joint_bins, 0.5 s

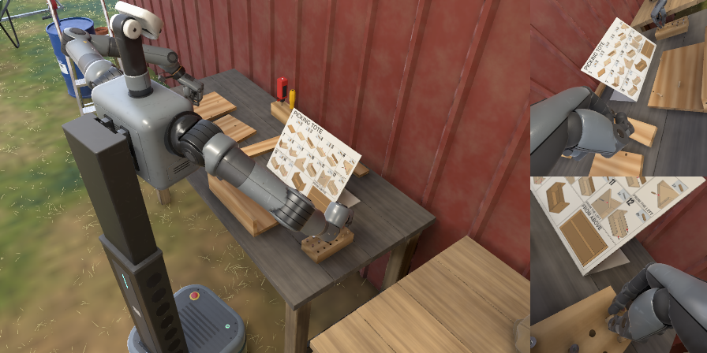R joints 14 70 -64 78 -10 2 83, 498 -411 849, 4 1 -100, 96 27 4, 0, tips 16 39 124, 24 56 125, 6 44 66, -13 42 59. L joints 22 101 -40 116 121 -38 -47, 476 353 1083, 0 0 -100, -58 82 0, 0, tips 38 -63 102, 25 -42 65, 6 -41 65, -13 -38 59. Torso joints 839. Base. Camera -463 -968 2048, 54 53 -66, 69 -73 -1

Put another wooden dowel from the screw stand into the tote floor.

135 147 119 148 132 123 136 0 129 126 129 129 130 128 128 128 130 128 128 129 128 128 128 128 128 128 128 0 128 128 128 128 128 128 128 128 128 128 128 128 128 128 128 128
